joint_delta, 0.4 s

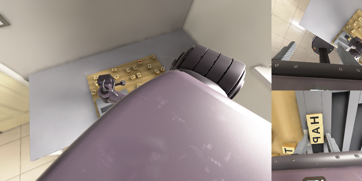R joints -3 1 -17 93 57 -90 77, 409 -186 40, 0 0 -100, -89 46 0, 45. L joints 144 15 -140 74 -81 57 130, 545 192 542, 0 0 -100, 0 -100 0, 110. Torso joints 869. Base. Head -50 64. Camera 96 -48 759, 28 -34 -90, -77 -64 0

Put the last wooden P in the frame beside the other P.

R513547458533519446526500 B500500500 E501500
